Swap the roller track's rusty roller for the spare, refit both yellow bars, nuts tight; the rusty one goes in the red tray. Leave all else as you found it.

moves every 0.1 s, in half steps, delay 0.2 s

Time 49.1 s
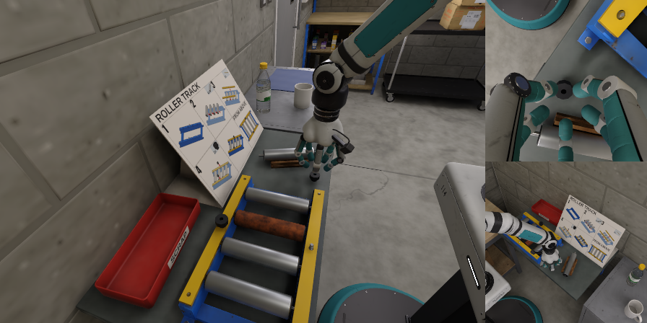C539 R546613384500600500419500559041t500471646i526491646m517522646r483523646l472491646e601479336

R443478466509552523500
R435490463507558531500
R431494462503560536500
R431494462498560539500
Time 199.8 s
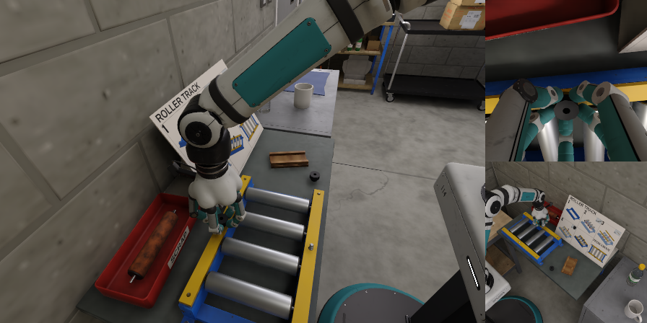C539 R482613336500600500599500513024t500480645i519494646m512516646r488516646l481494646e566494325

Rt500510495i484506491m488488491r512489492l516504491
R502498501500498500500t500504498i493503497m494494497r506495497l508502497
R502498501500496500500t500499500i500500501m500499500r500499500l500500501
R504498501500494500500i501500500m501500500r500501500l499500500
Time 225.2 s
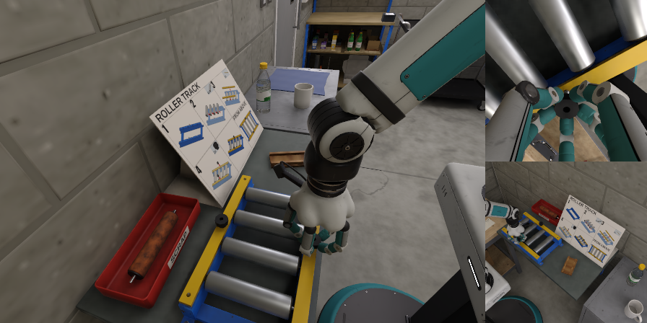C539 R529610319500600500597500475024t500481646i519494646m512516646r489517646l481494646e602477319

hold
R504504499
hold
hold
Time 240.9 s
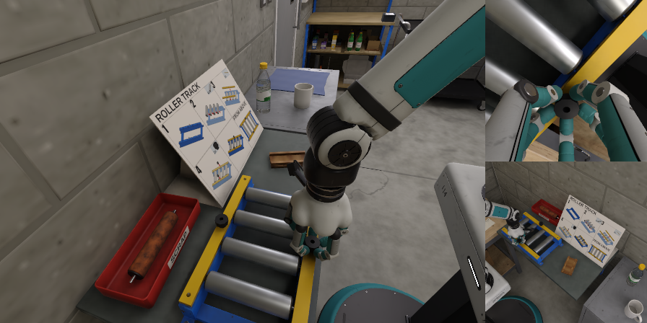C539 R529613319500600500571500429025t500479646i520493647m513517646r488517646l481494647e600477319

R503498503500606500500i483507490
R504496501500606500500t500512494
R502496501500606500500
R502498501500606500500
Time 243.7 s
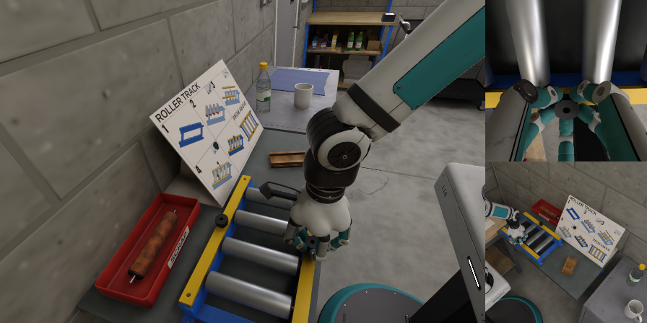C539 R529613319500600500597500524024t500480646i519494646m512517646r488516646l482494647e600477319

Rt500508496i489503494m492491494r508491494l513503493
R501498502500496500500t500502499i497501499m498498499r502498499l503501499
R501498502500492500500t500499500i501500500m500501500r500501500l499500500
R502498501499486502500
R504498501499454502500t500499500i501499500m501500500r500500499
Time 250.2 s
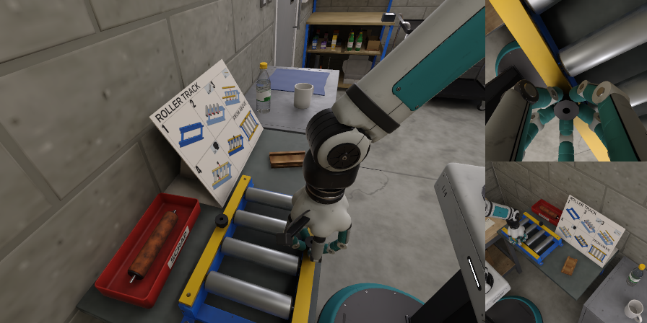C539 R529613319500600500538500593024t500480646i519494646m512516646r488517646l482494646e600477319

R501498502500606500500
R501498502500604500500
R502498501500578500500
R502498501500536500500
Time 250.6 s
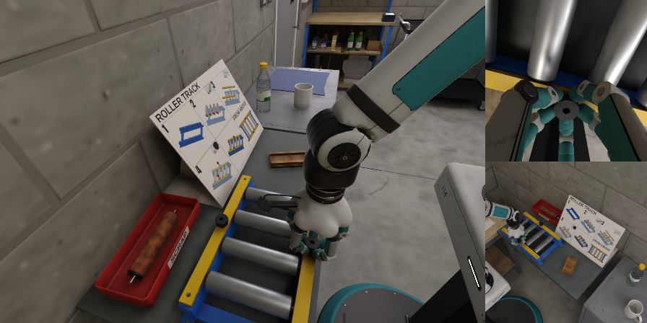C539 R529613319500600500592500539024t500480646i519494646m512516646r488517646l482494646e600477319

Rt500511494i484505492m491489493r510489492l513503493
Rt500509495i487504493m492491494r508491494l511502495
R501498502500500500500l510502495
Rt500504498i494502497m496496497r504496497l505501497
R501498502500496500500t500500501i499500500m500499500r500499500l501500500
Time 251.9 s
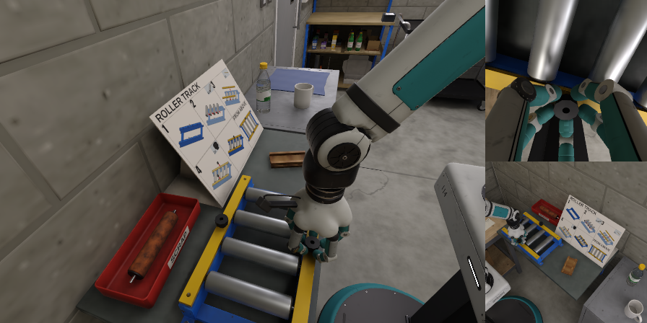C539 R529613319500600500577500564030t500477646i522493646m514519646r487519646l479492646e600477319

R501500502500394500500
R504498501499394502500m500500501r499500501
R504498501499394502500
R501498502500396500500t500499500
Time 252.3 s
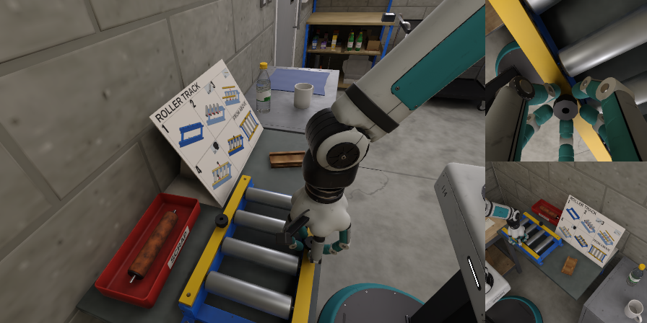C539 R529613319500600500509500600034t500475647i524492647m515520646r486520646l476492646e600477319

R499498502500396500500
R502498501500394500500
R504498501500394500500
R502498501500394500500
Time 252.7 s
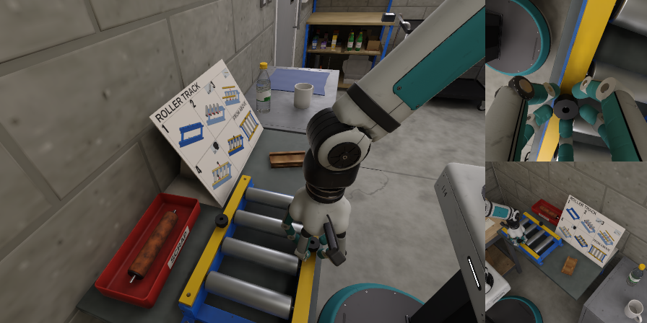C539 R529613319500600500429500570035t500474647i524492647m515520647r485520647l476492646e600477319

R501500502500394500500
R501500502500394500500
R502498501500394500500
R502498501500394500500
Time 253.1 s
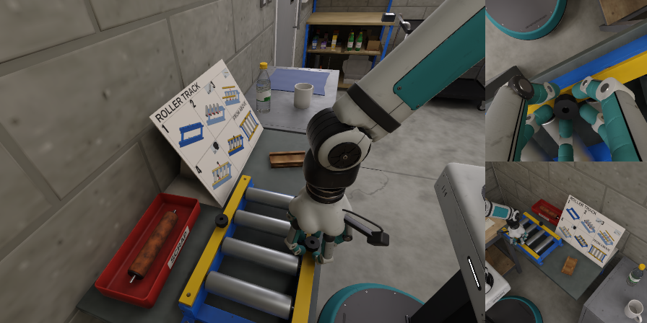C539 R529613319500600500400500498035t500474647i524492647m515520647r485520647l476492646e600477319

R502498501500394500500
R501498502500394500500
R503498503500394500500
R504500501500396500500
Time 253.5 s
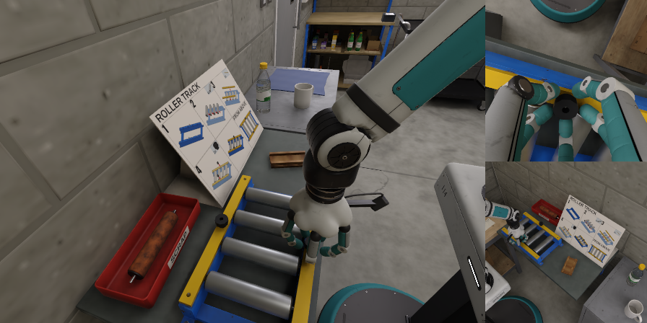C539 R529613319500600500431500428035t500474647i524492647m515520647r485520647l476492646e600477319

R502500501500396500500
R502498501500394500500
R501498502499394502500
R504498501499394502500
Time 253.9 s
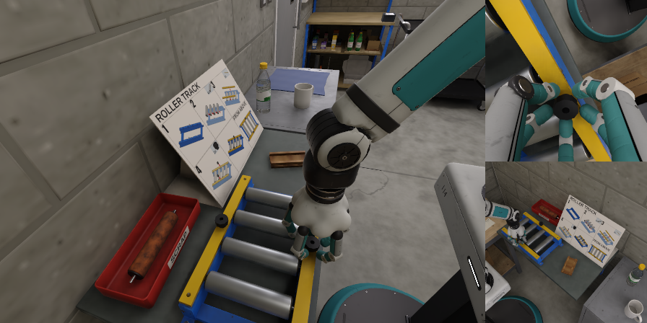C539 R529613319500600500492500400035t500474647i524492647m515520647r485520647l476492646e600477319

R504498501500394500500
R502498501500414500500
R501498502500456500500
R501498502
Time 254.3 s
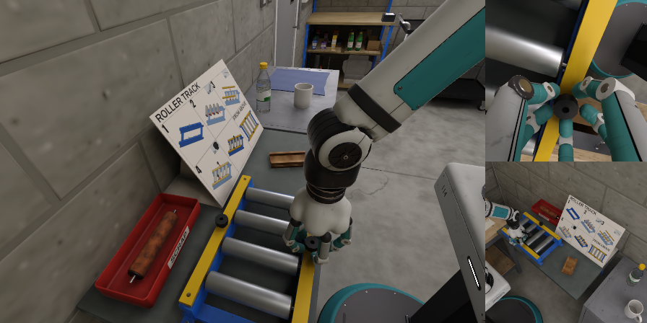C539 R529613319500600500566500425035t500474647i524492647m515520647r485520647l476492646e600477319

hold
R502500501500500500500
Rt500503500i497501500m497497500r503497500l502501501
R502498501500504500500t500506500i495502500m496495500r504495500l505502501
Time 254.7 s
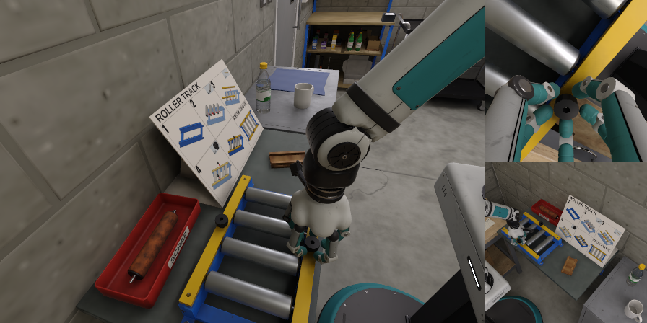C539 R529613319500600500579500439035t500474647i524492647m515520647r485520647l476492646e600477319

R501498502499506502500t500505500i495502500
R501498502499506502500t500505500i494502499m496495499r504495499l506502499
R502498501500524500500t500503498i494502497m496494497r504495497l506502497
R502500501500556500500t500513493i482506489m488483488r512483488l519506489
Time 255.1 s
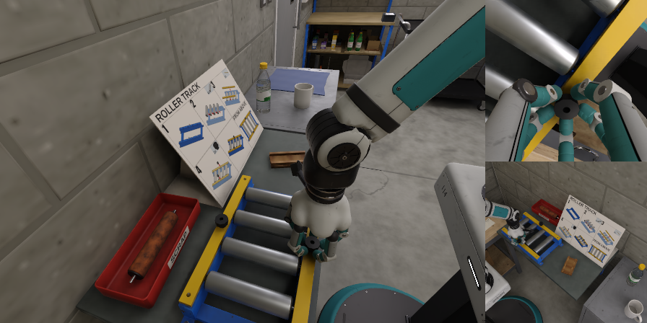C539 R529613319500600500578500437027t500479647i521493647m513517648r487517648l480494648e600477319

R501500502500582500500t500521486i471510479m481474478r518474478l530509479
R501498502500596500500t500524484i467512475m478472474r520471475l533510475
R501496502500602500500i468511476
R504496501500604500500t500523486r518472476
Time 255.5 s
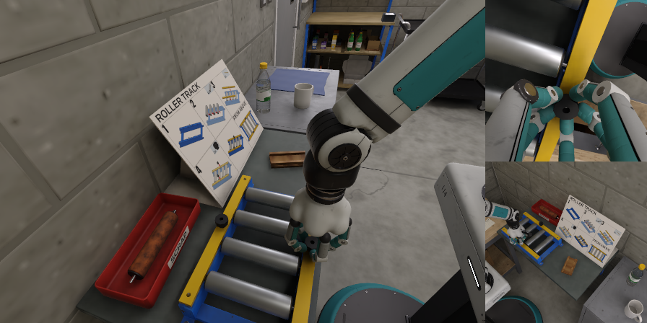C539 R529613319500600500542500409023t500480646i519494646m512515647r489516646l482494646e600477319

R504496501500604500500m479472475
R502496501500602500500l531511476
R502496501500602500500
R504496501500604500500
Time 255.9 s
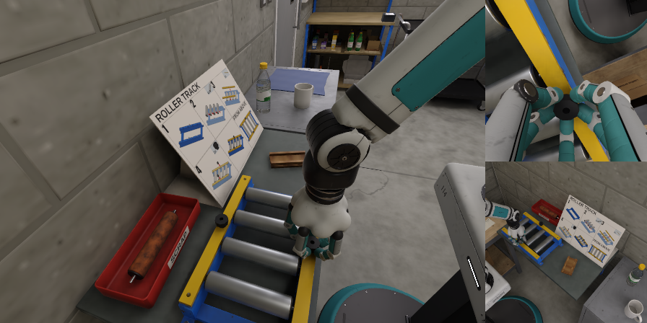C539 R529614319500600500476500403022t500481646i519495646m511515646r489516646l482494646e600477319

R504496501500604500500
R502496501500602500500
R502496501500602500500
R502496501499604502500
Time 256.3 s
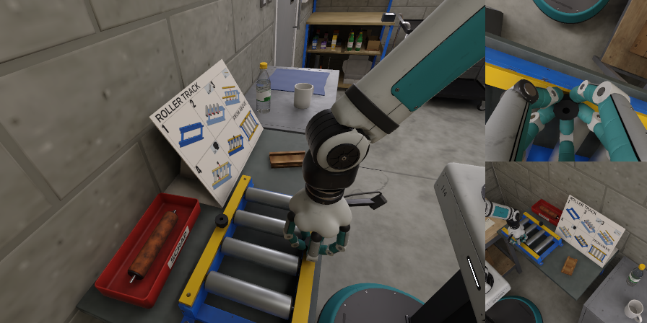C539 R529614319500600500415500447022t500481646i519494646m512515646r489516646l482494646e600477319

R502496501499604502500
R502496501500604500500
R502496501500604500500
R502496501500602500500
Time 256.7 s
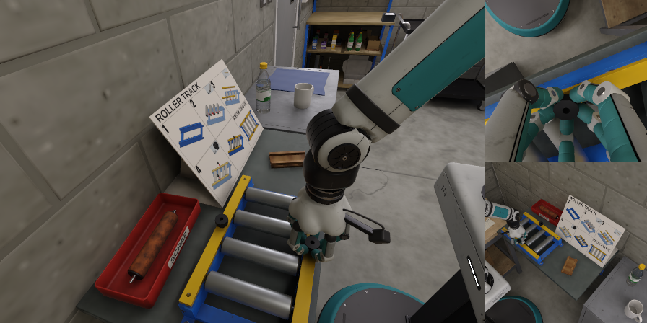C539 R529614320500600500405500530022t500481646i519494646m512515646r489516646l482494646e599477319

R502496501500602500500t500523485i468509477r518471476
R502496501499604502500
R502496501499596502500
R502496501500580500500
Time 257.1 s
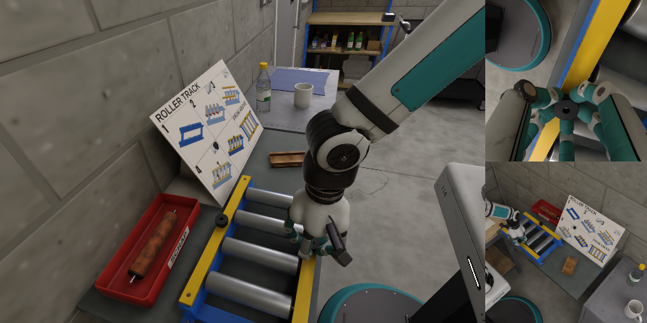C539 R529614320501600500452500588022t500480646i519494646m512515646r490516646l482494646e600477319

R502496501500566500500
R500496500499562502500i468512476m476474475r514469476l531507477
R500496500499550502500
R502496501500526500500i471516477m474477475r512467475l533501477
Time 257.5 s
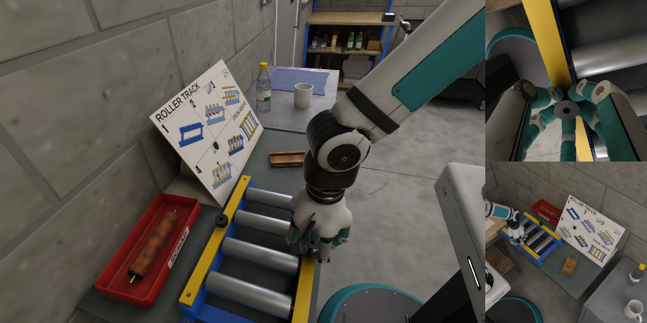C539 R529614319500600500502500600023t500480646i518492646m514513646r492517646l482497646e600477319

Ri473518478m472479476l534498478
Ri474520478m471480476r511466476l534496478
Rm471481476r510466475l535495477
R502496501500512500500t501524484i472521476m469479474r511464473l537495475
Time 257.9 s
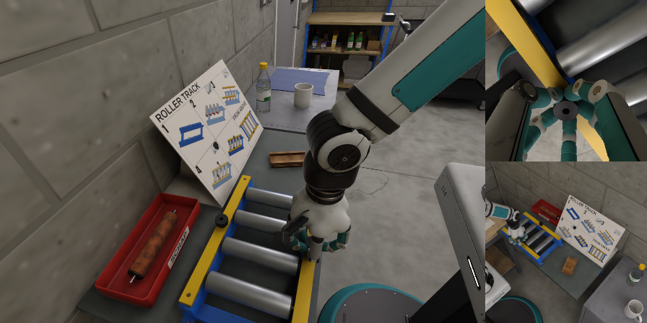C539 R529614319500600500524500597022t500481645i516489645m516511646r493518646l481500646e599477319

R502496501500538500500
R502496501499558502500t501525483i472522475m469479473r512464472l538495474
R502496501499566502500
R502496501498556499500t501525483i473524475m468480472r512464472l538493473
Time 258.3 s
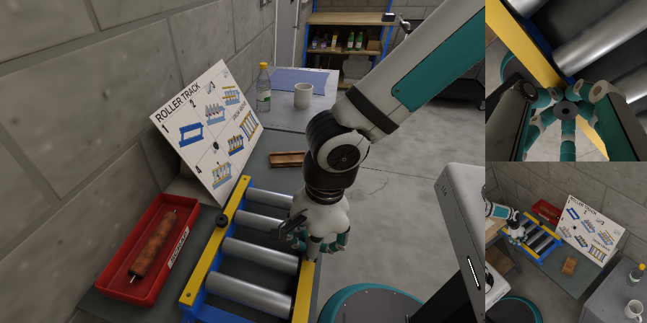C539 R529614320500600500541499591022t500481645i516490645m515511646r491517646l481499646e599477319

R502496501498532499500
Rt501525483i473525475m466481472r511464472l539491473
hold
Rt501525484i474525475m465482473r511463472l539490473
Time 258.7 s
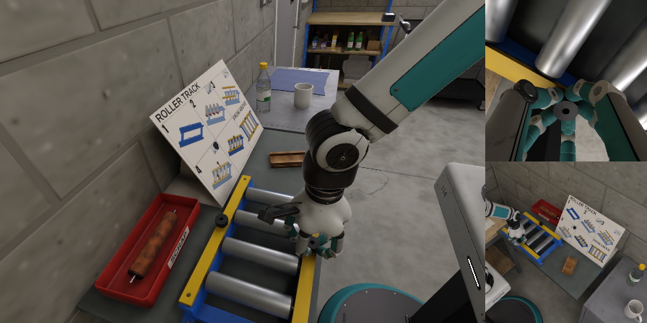C539 R529614319500600500566500575022t500481645i516490645m515511646r491517646l481498646e599478319

Rt500515492i481512487m479486485r510480487l525498486
R502494501t500501499i498501499m498499499r501498499l503501499
Rt500499500i500499500m501500500r501500500l500502500
R502494501r499500500l500500499
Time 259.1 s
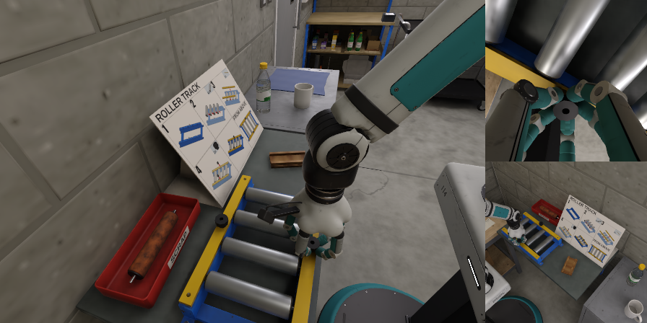C539 R529614319500600500566500575023t500480646i517491646m515512646r491517646l480497646e599477319

Rt500500499i500500499m499500499l500499499
R504494501t500499499i500500499m499501499r499499499l500499499
R504486501t500496499i504499499m501503499r498502498l497498499
R503472503t500491501i510499500m503511500r493506499l492494500
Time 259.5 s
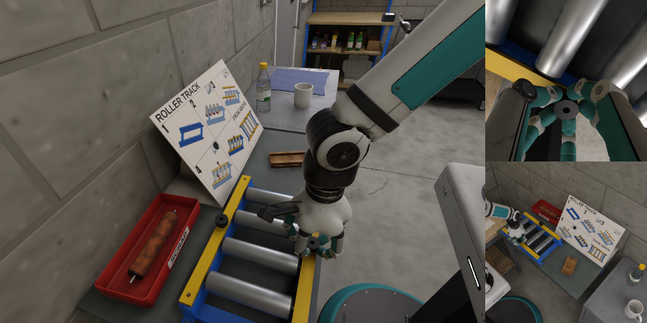C539 R529613319500600500567500574027t500479646i518490646m518513647r490520647l478498646e600477319

R501454504501500502500t500488502i513499501m505515500r490509500l489493501
R497438510500500508500t500488501i513499501m504514500r491509501l489494501
R493434521500500516500t500488501i512498501m505511501r492509501l489495501
R487444534503500528500t500490500i510498500m504508500r494507500l491496500
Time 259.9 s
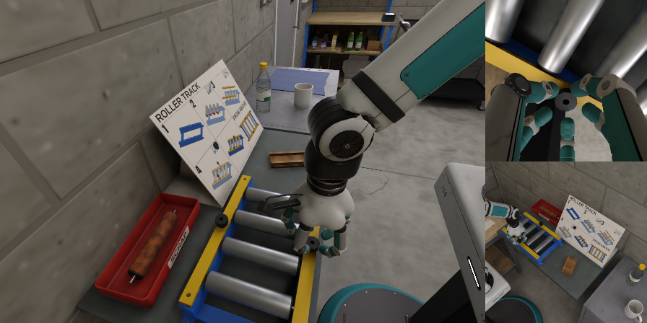C539 R528606320499600500567501574048t500468646i529489646m521525646r482526646l470492646e608476319

R481456543506500534500t500494500m503505500r496505500
R478460544506500539500t500498500
R476460543506500539500
R478460544509500537500
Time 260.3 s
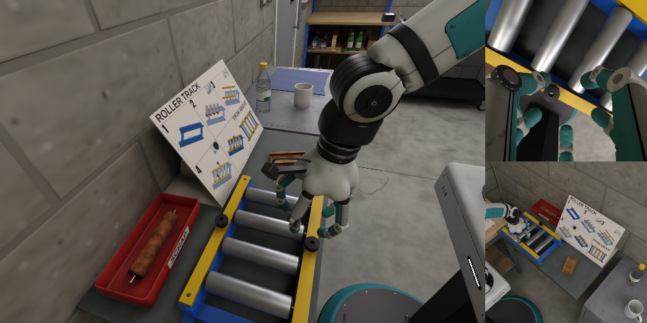C539 R524595327477597502566513574069t500457647i540487646m525534646r476534647l460487647e623475318

R479464542509500535500
R482470537509502529500
R486476529509502523500
R491482520506500516500
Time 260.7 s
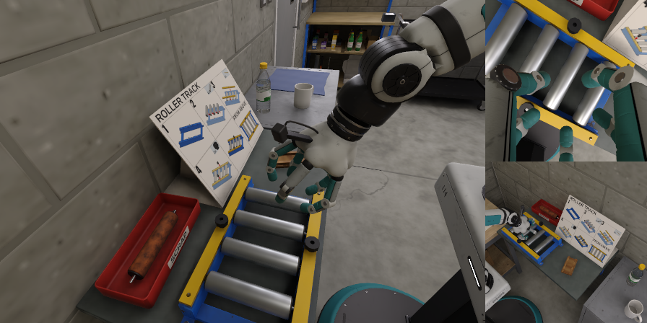C539 R518586336452588508560526575070t500457647i541487646m525535646r475535647l459487647e633476316

R495488513503500511500
hold
hold
hold
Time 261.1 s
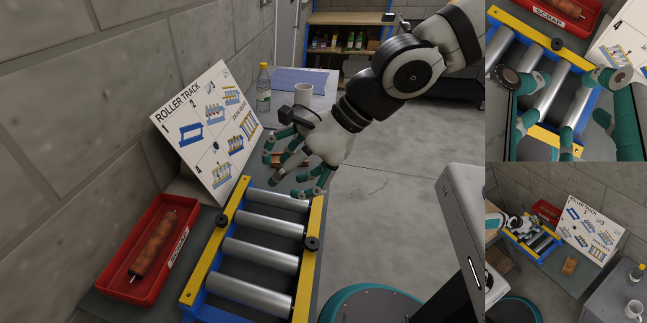C539 R516583340443582511558530576070t500457647i541487646m525535646r475535647l459487647e635476316

hold
hold
hold
hold
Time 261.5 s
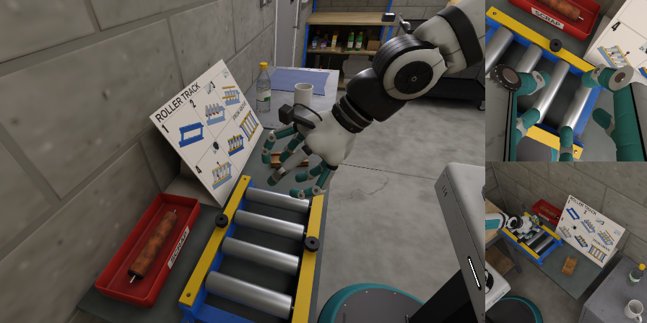C539 R516583340443582511558530576070t500457647i541487646m525535646r475535647l459487647e635476316

hold
hold
hold
hold
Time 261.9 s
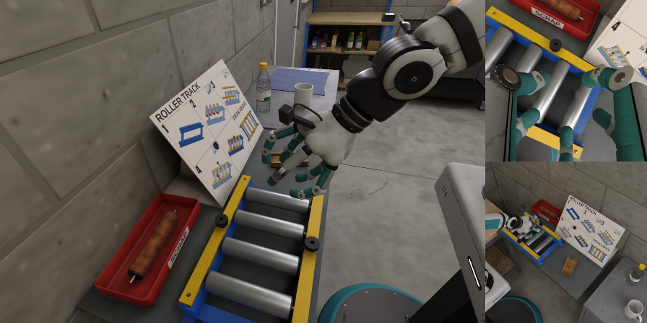C539 R516583340443582511558530576070t500457647i541487646m525535646r475535647l459487647e635476316

done
